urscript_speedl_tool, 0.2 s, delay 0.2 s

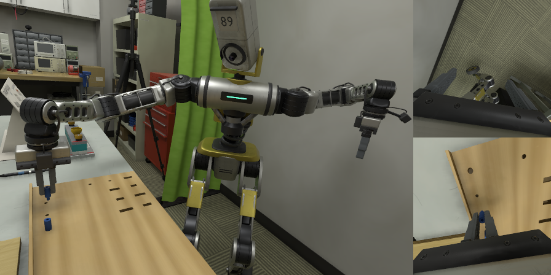R -382 363 565, 0 100 0, 83 0 56, 13. L 564 234 779, 0 100 0, -60 0 -80, 110. Base. Camera 441, 3 30 95, 99 -11 0

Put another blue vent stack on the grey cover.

speedl(in_tool([0.233, 0.054, -0.041, 0.00, 0.00, 0.00]), a=5) # right
rq_move(255) # right
speedl(in_tool([0.000, 0.000, 0.000, 0.00, 0.00, 0.00]), a=5) # left
rq_move(0) # left
set_base([0.000, 0.000, 0.00])
